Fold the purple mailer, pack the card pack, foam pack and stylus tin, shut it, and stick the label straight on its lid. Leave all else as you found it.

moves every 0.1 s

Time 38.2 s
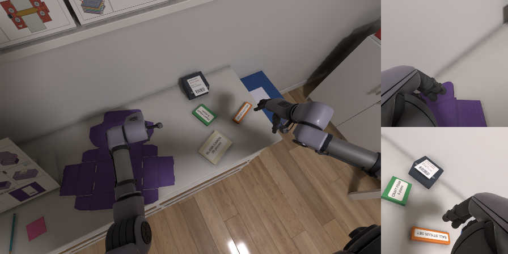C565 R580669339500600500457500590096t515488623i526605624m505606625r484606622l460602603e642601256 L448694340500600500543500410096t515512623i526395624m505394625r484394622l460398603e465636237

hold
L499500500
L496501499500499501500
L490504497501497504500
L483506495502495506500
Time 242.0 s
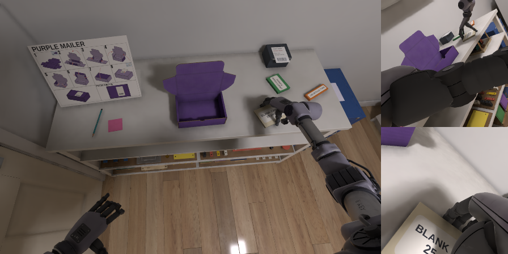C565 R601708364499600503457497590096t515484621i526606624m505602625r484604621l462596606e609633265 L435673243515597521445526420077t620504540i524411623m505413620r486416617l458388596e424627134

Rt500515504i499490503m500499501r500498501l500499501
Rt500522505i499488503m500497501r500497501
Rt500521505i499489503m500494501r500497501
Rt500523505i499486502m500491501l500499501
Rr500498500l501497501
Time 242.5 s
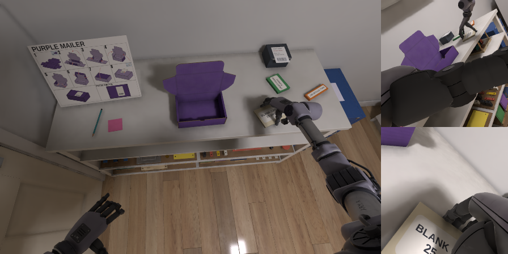C565 R601708364499600503457497590096t515486622i526602625m505603625r484603622l462595607e609633265 L435673243515597521445526420077t620503540i524411623m505413620r486416617l458388596e424628134

hold
hold
R500490499r500497501
R500477499
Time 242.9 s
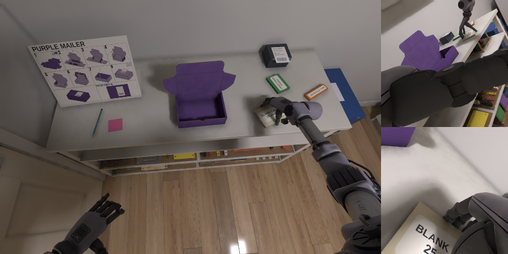C565 R601708364499600503458497590096t515486622i526602625m505602625r484603622l463589609e610632265 L435673243515597521445526420077t620504540i524411623m505413620r486416617l458388596e424628134

R500462501
R497455501
R485456500500501500500
R471466500500503501500t502523505r500498500
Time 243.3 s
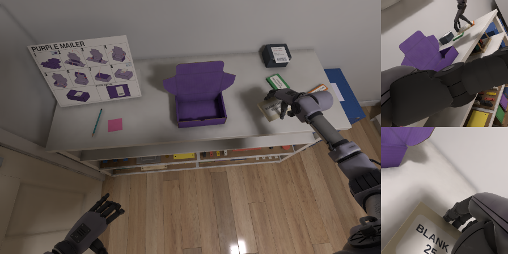C565 R600691364499600503458497591096t514486622i526601625m505602625r484603622l463589609e620625262 L435673243515597521445526420077t620503540i524411623m505413620r486416617l458388596e424627134

R458481499500505501500
R451493499499506500500
R447499499499506500500
R446500500499506500500
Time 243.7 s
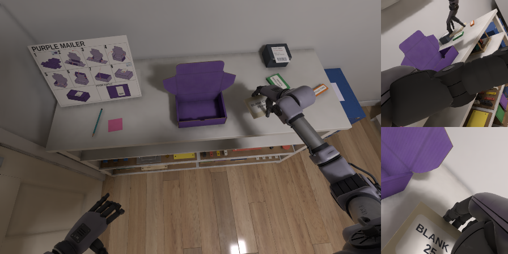C565 R581684363499600502465498594096t515486622i526602625m505602625r484603622l463589609e609635261 L435673243515597521445526420077t620503540i524411623m505413620r486416617l458388596e424628134

R447500500499507500500
R448500500500506500500
R447500499500506499500
R447500499499506499500
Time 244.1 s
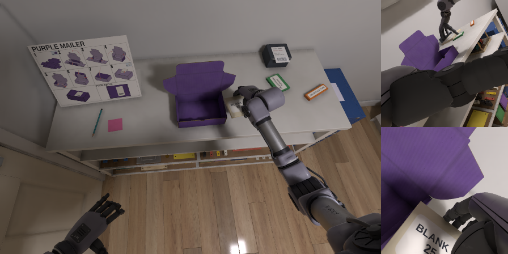C565 R555684363499600502476498597096t515486623i526602625m505602625r484603622l463589609e583646261 L435673243515597521445526420077t620504540i524411623m505413620r486416617l458388596e424628134

R447500499499506500500
R448500499499506500500
R448500499500506499500
R448500500500506499500
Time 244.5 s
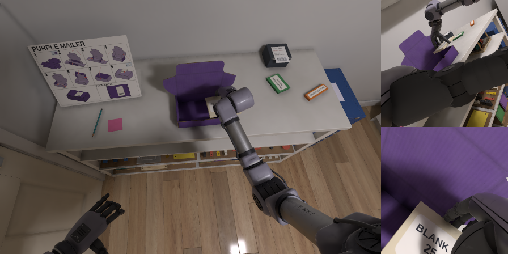C565 R532684362500600500485500599096t515486623i526602625m505602625r484603622l463589609e557648261 L435673243515597521445526420077t620503540i524411623m505413620r486416617l458388596e424628134

R453502502500505500500
R460505506500503500500
R467507509
R472507509
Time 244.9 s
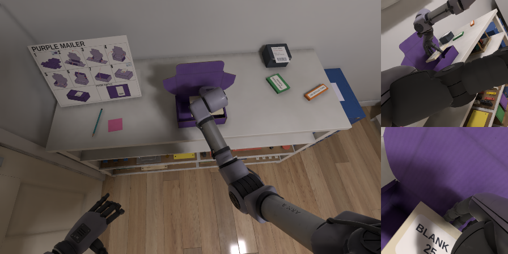C565 R515686364500600500490500600096t515486623i526602625m505602625r484603622l463589609e541645263 L435673243515597521445526420077t620504540i524411623m505413620r486416617l458388596e424628134

R484504506
R495501502
hold
hold
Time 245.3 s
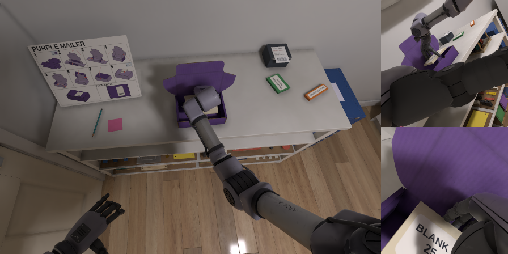C565 R510687366500600500490500600096t515486623i526602625m505602625r484603622l463589609e538643265 L435673243515597521445526420077t620503540i524411623m505413620r486416617l458388596e424627134

R501512500
R501524500501500500500
R501530499502500500500
R500529499503500501500
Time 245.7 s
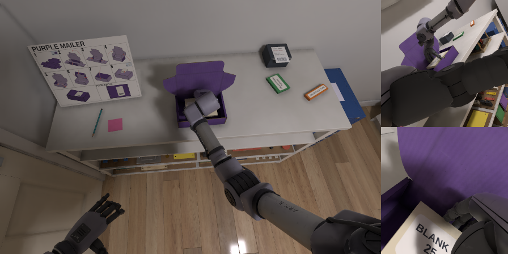C565 R510696366500600501490499599096t515486623i526602625m505602625r484603622l463589609e539643265 L435673243515597521445526420077t620504540i524411623m505413620r486416617l458388596e424627134

R500525500
R500520500501500500500
R500515501
R500513500
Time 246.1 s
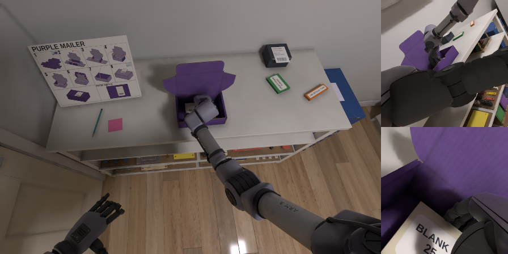C565 R510705366500600503490497599096t515486623i526602625m505602625r484603622l463590609e539643265 L435673243515597521445526420077t620504540i524411623m505413620r486416617l458388596e424627134

R500507499
hold
hold
Rt500522505i500487502r499497501
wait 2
R500501500
Rt501522505i500488502r499498500
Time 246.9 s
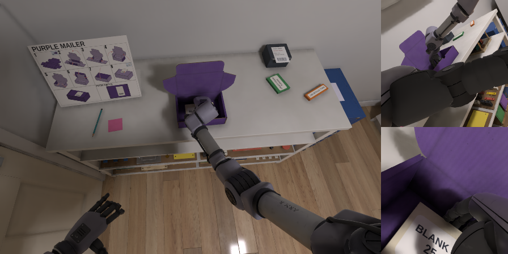C565 R510707366500600503490497599096t515486622i526601625m505602625r484603622l463590609e539643265 L435673243515597521445526420077t620504540i524411623m505413620r486416617l458388596e424627134

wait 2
R500501500t501511503i500494501m500496500r500499500l500501500
Rt500499500i500499500m500499500r500500501l500499500
Ri500501500m500501500r500501500l500501500
hold
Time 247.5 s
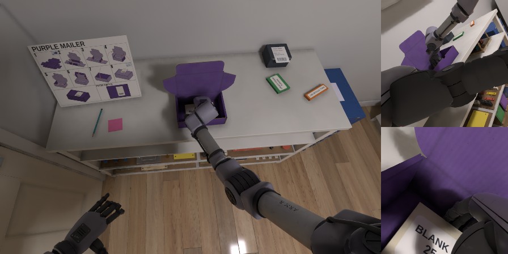C565 R510707366500600503490497599096t515483621i526602624m505602625r484603622l463590609e539643265 L435673243515597521445526420077t620503540i524411623m505413620r486416617l458388596e424627134

Rt500501500i500501500m500501500r500501500l500502499
Rt500500499i500501500m500502500r500502500l500501500
Rt500495497i500504499m500506499r500505499l499504499
Rt500496497i501506498m500507498l499506497
